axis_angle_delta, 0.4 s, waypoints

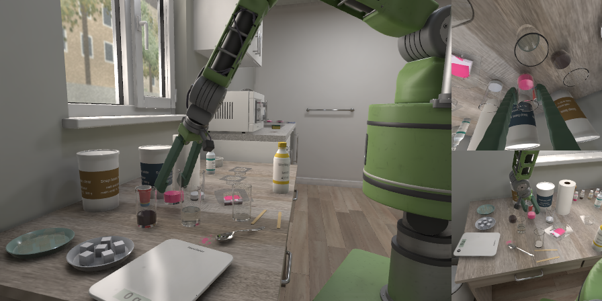R 675 391 858, 55 -7 -83, 12 99 0, 58. Camera 0 940 1084, 63 -76 -14, -77 -64 1

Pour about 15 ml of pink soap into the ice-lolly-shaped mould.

position: -0.4 -3.0 7.7; rotation: 0.00 0.04 -1.00 10.2; gripper: 4.9
